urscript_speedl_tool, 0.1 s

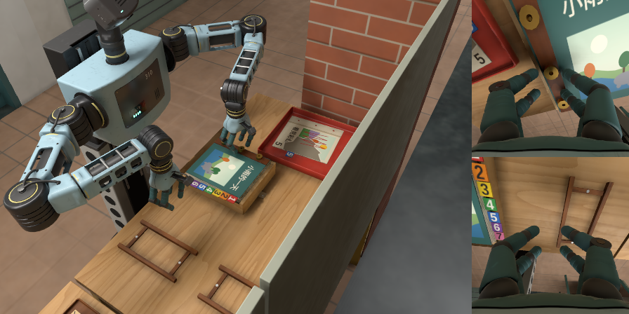R -227 898 723, 0 100 0, -44 0 -90, 31, tips 19 -24 131, 19 23 131, -19 24 131, -19 -23 131. L -35 955 998, 0 100 0, -81 0 -59, 34, tips 19 25 131, 19 -25 131, -19 -25 131, -19 25 131. Base. Camera 1048, -3 71 70, 100 5 0

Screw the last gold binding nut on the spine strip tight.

speedl(in_tool([0.000, 0.000, 0.000, 0.00, 0.00, 0.00]), a=5) # right
rq_move(184) # right
set_thumb([0.000, 0.000, 0.000]) # right
set_index([0.000, 0.000, 0.000]) # right
set_middle([0.000, 0.000, 0.000]) # right
set_ring([0.000, 0.000, 0.000]) # right
speedl(in_tool([0.006, 0.040, 0.002, 0.01, 0.00, -2.14]), a=5) # left
rq_move(176) # left
set_thumb([0.000, 0.000, 0.000]) # left
set_index([0.000, 0.000, 0.000]) # left
set_middle([0.000, 0.000, 0.000]) # left
set_ring([0.000, 0.000, 0.000]) # left
set_base([0.000, 0.000, 0.00])
